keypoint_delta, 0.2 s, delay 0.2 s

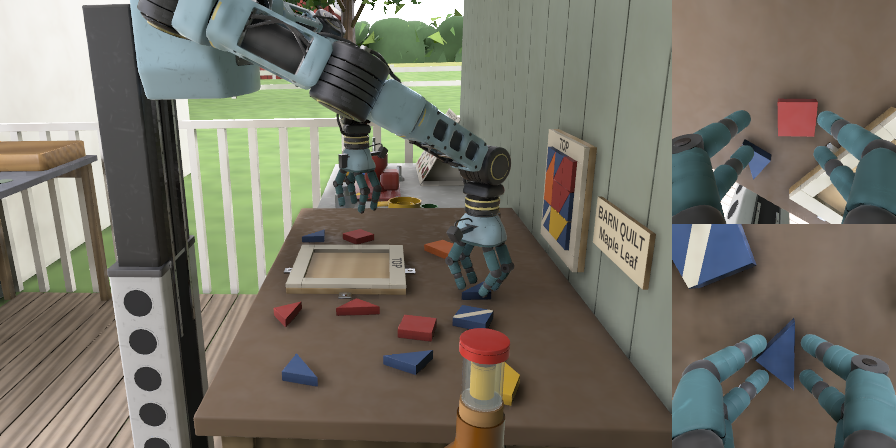R 250 420 990, 0 100 0, -69 0 73, 29, tips 19 -23 131, 19 23 131, -19 23 131, -19 -23 131. L 42 360 1352, 0 100 0, 59 0 -81, 58, tips 19 37 131, 19 -37 131, -19 -37 131, -19 37 131. Base. Camera 446, -1 29 96, 100 3 0

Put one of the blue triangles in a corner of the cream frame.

R500500500492501508508501491t500506500i500495500m500495500r500505500 L500500500503500496497500503t500500500i500500500m500500500r500500500 B500500500
